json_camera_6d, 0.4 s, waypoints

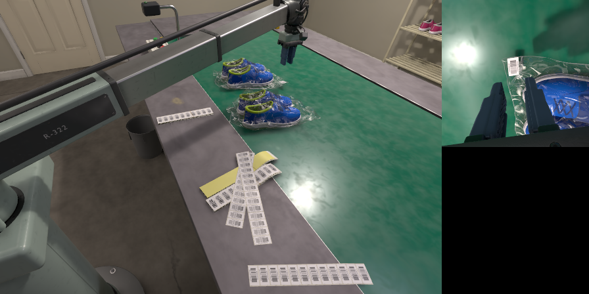R 290 -380 1067, 0 74 67, -90 29 -33, 25. Camera 1339, 1 -74 -67
{"arm": {"position": [0.290, -0.380, 1.067], "rotation": [0.436, 0.606, -0.665, -0.900, 0.290, -0.325], "gripper": 0.025}}

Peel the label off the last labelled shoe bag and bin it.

{"arm": {"position": [0.291, -0.306, 1.140], "rotation": [0.381, 0.622, -0.684, -0.925, 0.253, -0.285], "gripper": 0.025}}
